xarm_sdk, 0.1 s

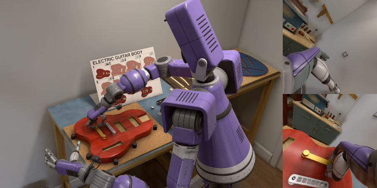R 548 51 66, 0 -1 -100, 67 75 -1, 5, tips 17 32 106, 18 60 108, 7 44 68, -10 41 61. L 431 432 309, 72 -70 0, -69 -71 12, 96, tips 15 12 123, 21 -106 124, 4 -106 125, -13 -107 122. Base. Camera -185 1080 1181, 35 -74 -58, -89 -46 5
right.set_servo_cartesian([547.7, 51.0, 66.1, -179.5, 0.2, 138.2])
right.set_gripper_position(42)
right.move_thumb(17.4, 32.3, 106.1)
right.move_index(18.0, 60.5, 107.9)
right.move_middle(6.6, 43.6, 68.2)
right.move_ring(-9.8, 40.5, 60.8)
left.set_servo_cartesian([430.7, 431.8, 308.6, 87.8, -82.9, 48.1])
left.set_gripper_position(850)
left.move_thumb(15.0, 12.0, 123.1)
left.move_index(21.1, -105.6, 124.2)
left.move_middle(4.0, -106.2, 125.3)
left.move_ring(-12.5, -106.9, 121.5)
base.move(0.0, 0.0, 0.0)

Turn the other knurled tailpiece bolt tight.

right.set_servo_cartesian([547.0, 50.7, 66.2, -179.5, 0.2, 117.5])
right.set_gripper_position(0)
right.move_thumb(18.3, 36.7, 103.7)
right.move_index(19.0, 54.4, 105.0)
right.move_middle(6.6, 43.6, 66.2)
right.move_ring(-9.8, 40.5, 58.6)
left.set_servo_cartesian([430.5, 431.8, 309.0, 87.7, -82.9, 48.3])
base.move(-0.2, -0.2, 0.0)
